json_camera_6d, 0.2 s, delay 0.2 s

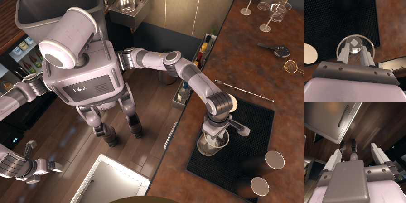R -447 303 750, 4 47 88, -95 30 -12, 94. L 245 141 681, 21 65 73, -78 56 -28, 36. Camera 1924, -4 -47 -88
{"right": {"position": [-0.447, 0.303, 0.750], "rotation": [0.318, 0.829, -0.460, -0.947, 0.298, -0.119], "gripper": 0.094}, "left": {"position": [0.245, 0.141, 0.681], "rotation": [0.590, 0.513, -0.624, -0.780, 0.563, -0.275], "gripper": 0.036}}

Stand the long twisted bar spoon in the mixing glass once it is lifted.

{"right": {"position": [-0.447, 0.303, 0.750], "rotation": [0.318, 0.829, -0.461, -0.947, 0.298, -0.119], "gripper": 0.094}, "left": {"position": [0.251, 0.076, 0.642], "rotation": [0.571, 0.395, -0.719, -0.763, 0.578, -0.288], "gripper": 0.036}}
